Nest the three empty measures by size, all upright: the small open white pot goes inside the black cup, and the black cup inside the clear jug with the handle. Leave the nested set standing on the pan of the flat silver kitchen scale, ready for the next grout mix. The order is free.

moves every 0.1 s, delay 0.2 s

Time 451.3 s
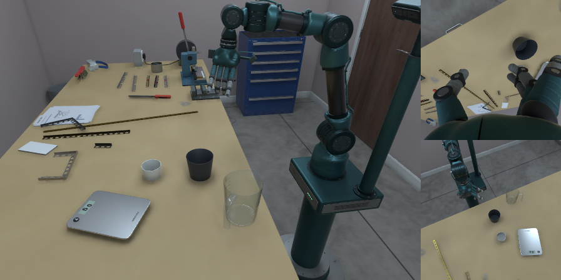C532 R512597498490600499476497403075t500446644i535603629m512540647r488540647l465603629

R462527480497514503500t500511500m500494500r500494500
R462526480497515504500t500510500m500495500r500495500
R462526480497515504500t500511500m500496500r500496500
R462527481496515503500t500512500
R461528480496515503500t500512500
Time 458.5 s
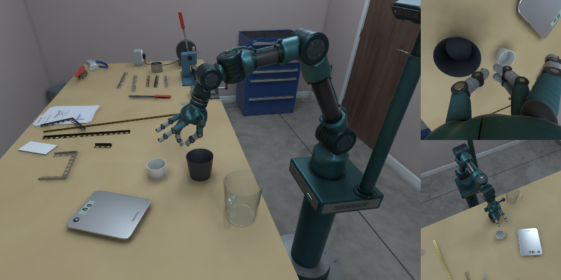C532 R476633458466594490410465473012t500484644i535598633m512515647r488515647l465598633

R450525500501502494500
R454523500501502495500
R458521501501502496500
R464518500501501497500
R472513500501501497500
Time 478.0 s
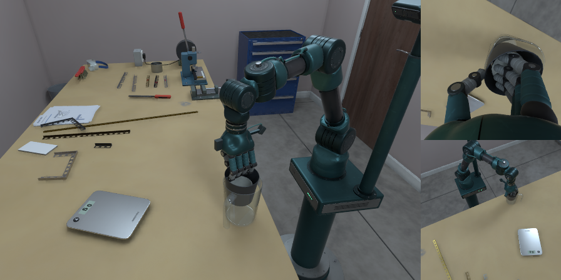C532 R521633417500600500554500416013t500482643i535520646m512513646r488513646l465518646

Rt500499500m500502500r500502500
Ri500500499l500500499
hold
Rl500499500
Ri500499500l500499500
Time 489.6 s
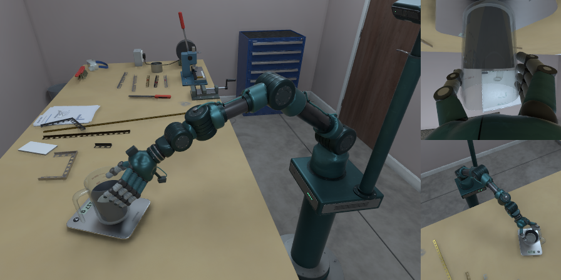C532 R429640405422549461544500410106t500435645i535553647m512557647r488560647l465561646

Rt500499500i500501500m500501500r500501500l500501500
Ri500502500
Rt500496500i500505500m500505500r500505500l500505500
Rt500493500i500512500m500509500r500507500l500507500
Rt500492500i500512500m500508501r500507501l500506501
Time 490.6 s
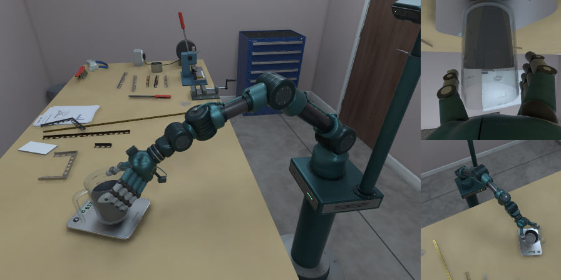C532 R429640405421548461544500410126t500424644i535570647m512571647r488572647l465573646

R506497503i500501500
R517490508
R527482512
R532478514
R534475515
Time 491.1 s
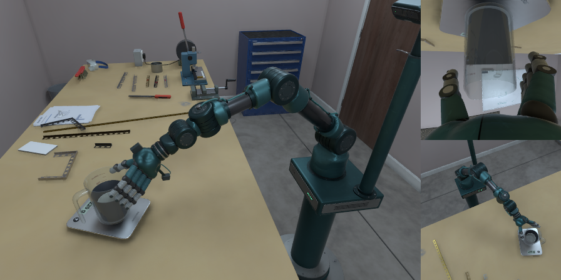C532 R434638408421548461544500410126t500423644i535574647m512574647r488574647l465574646

R534469516
R534464516
R534461516
R532462515
R526467512
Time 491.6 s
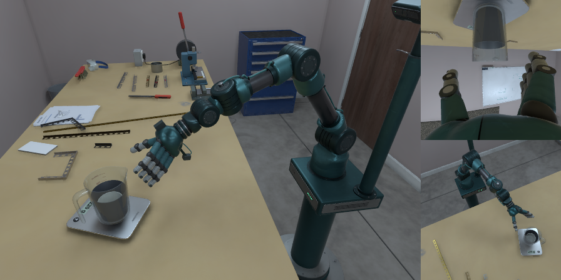C532 R451622416421548461544500410126t500423644i535574647m512574647r488574647l465574646

R517478508
R508490504
hold
hold
hold
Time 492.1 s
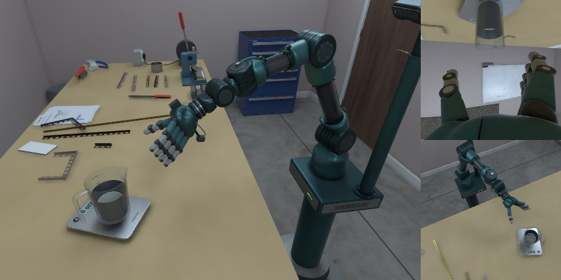C532 R461610421421548461544500410126t500423644i535574647m512574647r488574647l465574646

hold
hold
hold
hold
hold
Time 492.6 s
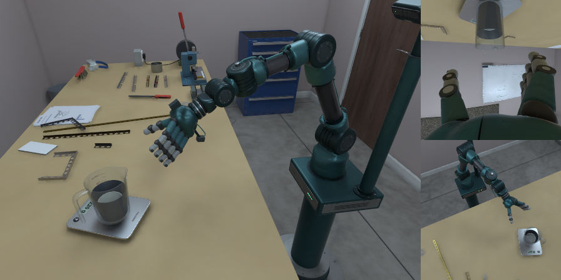C532 R461610421422548461544500410126t500423644i535574647m512574647r488574647l465574646

hold
hold
hold
hold
hold
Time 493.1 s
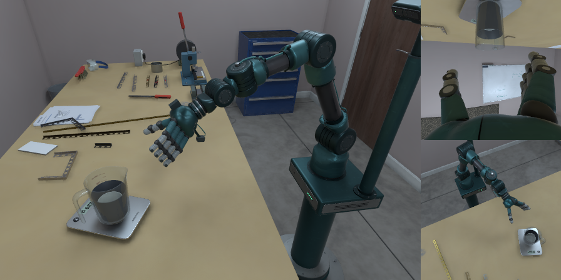C532 R461610421421548461544500410126t500423644i535574647m512574647r488574647l465574646

done
